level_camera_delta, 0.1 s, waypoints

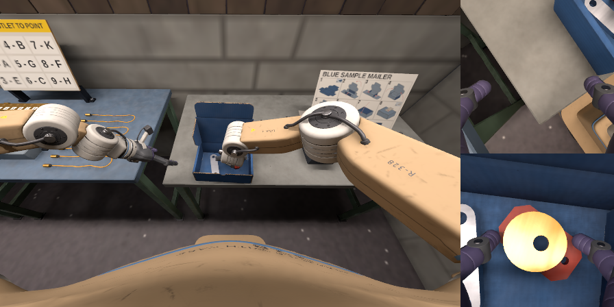R 7 582 385, -2 86 50, 100 0 4, 72, tips 0 -45 146, 0 43 146. L -254 487 333, 27 86 42, 84 0 -54, 94, tips 0 55 146, 0 -55 147. Base. Head 0 54. Camera 1412, 0 81 58, 100 0 0

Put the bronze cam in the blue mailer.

R500500500500500500503t500501500i500504500 L500499500499499500501t500500500i500500500 B500500500 E496499
